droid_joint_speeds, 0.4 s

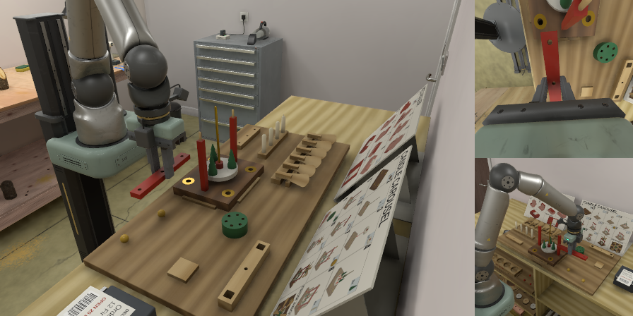R joints 25 18 -2 112 3 51 -120, 447 -194 995, 1 3 -100, 100 3 1, 25. Torso joints 517. Base. Camera 903 -687 1381, -42 77 -48, 88 48 -1

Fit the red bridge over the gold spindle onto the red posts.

[-0.22, -0.36, 0.11, -0.02, -0.03, 0.38, 0.34, 0.87, 0.000, 0.000, 0.000, 0.000]
